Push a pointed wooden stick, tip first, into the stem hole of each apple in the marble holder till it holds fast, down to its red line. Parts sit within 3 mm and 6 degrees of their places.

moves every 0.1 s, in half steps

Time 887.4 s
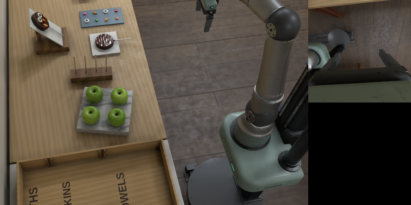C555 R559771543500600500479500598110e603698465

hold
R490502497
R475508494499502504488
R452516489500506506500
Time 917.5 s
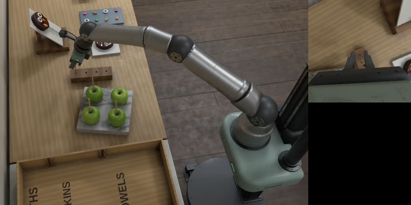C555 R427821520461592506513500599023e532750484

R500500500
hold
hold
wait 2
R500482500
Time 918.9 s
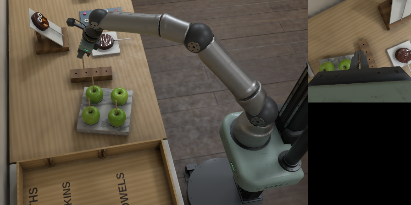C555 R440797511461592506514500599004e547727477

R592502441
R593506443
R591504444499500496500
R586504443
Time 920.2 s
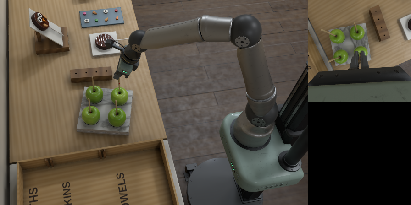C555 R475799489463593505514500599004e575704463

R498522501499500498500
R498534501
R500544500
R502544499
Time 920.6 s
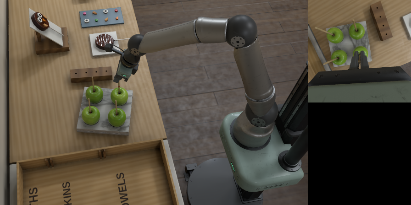C555 R475806489464593505514500599004e572706464

R500540500
R500536500
R500536500
R500538500
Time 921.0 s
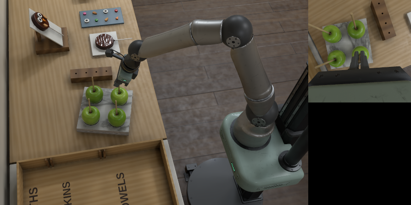C555 R475812489464593505514500599004e569707465

R500542500
R500534500
R500522500
hold
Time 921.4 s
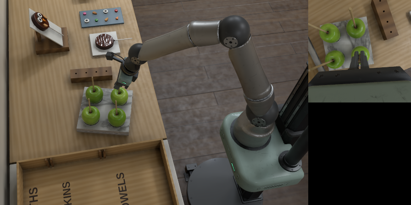C555 R475815489463593505514500599004e567708466

hold
R500514500
R500504500500500500500
R500496500
R500488500
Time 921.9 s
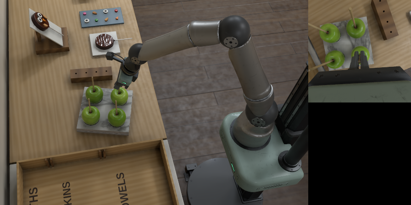C555 R475815489463593505514500599004e568708466

R500486500
hold
hold
hold
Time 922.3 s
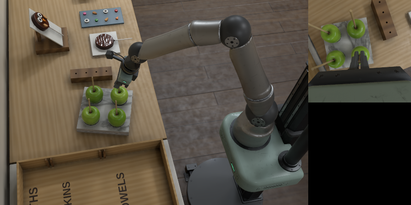C555 R475814489463593505514500599004e569708465

R500506500
R500512500
R500508500
R500500500500500500519
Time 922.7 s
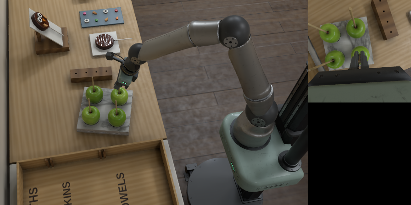C555 R475815489463593505514500599004e568708466

R500500500
hold
hold
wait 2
R500484500
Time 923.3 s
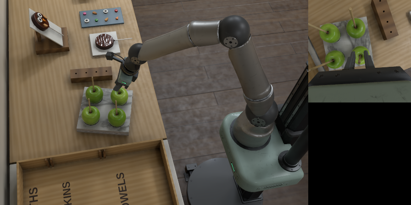C555 R475815489463593505514500599023e568708466

R500466500
R500442500
R502422499500500500518
R512414498
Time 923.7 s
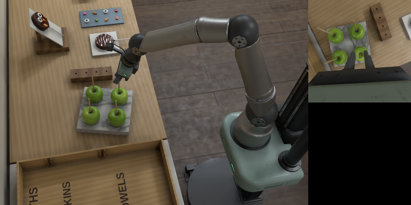C555 R476800489463593505514500599038e573705464

R527416497500500500540
R547434495500500500534
R563452491500500500540
R555468494500500500534
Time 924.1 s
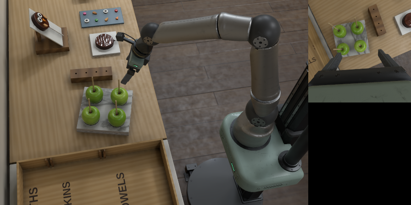C555 R487787487463593505514500599110e587700459

R537482496
R516494499
hold
R500500500
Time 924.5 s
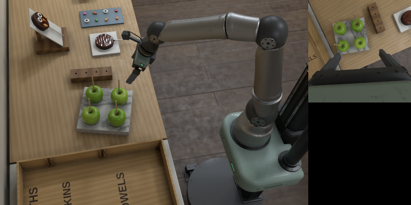C555 R490785487463593505514500599109e592698457

hold
hold
hold
hold
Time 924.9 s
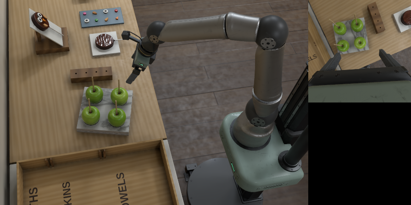C555 R490785487463593505514500599109e592698457

hold
hold
hold
hold
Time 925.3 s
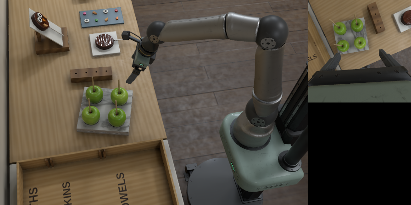C555 R490785487463593505514500599109e592698457

done
